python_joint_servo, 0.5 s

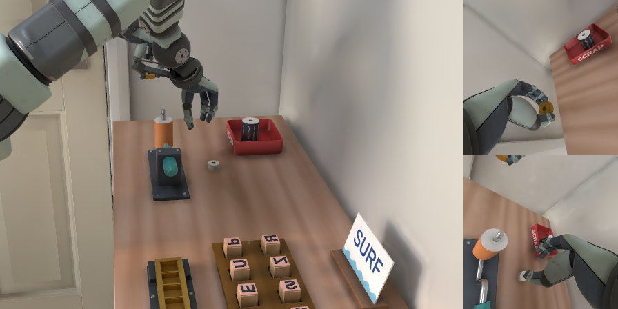R joints 127 9 49 104 36 8 -19, 525 0 923, 0 0 -100, 92 39 0, 38, tips 13 15 104, 20 65 105, 5 65 105, -8 34 55. L joints 147 27 23 117 33 6 -10, 524 226 958, 0 0 -100, -100 -8 0, 23, tips 13 -21 104, 20 -56 105, 6 -57 105, -9 -36 47. Torso joints 687. Base. Camera -70 -1038 1415, 50 75 -43, 84 -54 3
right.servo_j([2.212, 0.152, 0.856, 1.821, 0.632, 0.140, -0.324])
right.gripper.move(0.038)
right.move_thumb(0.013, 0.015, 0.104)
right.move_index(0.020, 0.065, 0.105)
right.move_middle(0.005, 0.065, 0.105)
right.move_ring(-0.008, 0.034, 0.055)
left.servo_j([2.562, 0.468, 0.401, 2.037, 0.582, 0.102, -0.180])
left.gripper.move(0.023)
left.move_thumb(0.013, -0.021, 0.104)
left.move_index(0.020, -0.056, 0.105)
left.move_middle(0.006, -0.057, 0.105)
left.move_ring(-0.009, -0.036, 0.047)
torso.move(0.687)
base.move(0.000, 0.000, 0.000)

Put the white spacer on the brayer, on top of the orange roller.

right.servo_j([2.062, 0.191, 0.774, 1.758, 0.548, 0.245, -0.423])
right.gripper.move(0.037)
right.move_index(0.020, 0.064, 0.105)
right.move_middle(0.005, 0.064, 0.105)
left.servo_j([2.566, 0.469, 0.401, 2.040, 0.583, 0.102, -0.179])
left.gripper.move(0.007)
left.move_thumb(0.013, -0.036, 0.100)
left.move_index(0.019, -0.051, 0.104)
left.move_middle(0.005, -0.048, 0.102)
